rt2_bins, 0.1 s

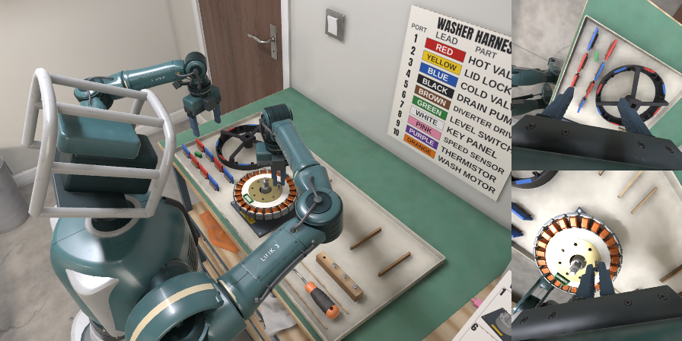R 455 91 124, -1 1 -100, 83 -56 -1, 10. L 404 409 154, -1 -1 -100, 97 25 -1, 80. Base. Camera 19 -561 878, 36 65 -67, 83 -55 -7

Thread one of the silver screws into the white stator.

0 128 128 126 128 128 128 255 128 128 128 128 128 128 69 128 128 128
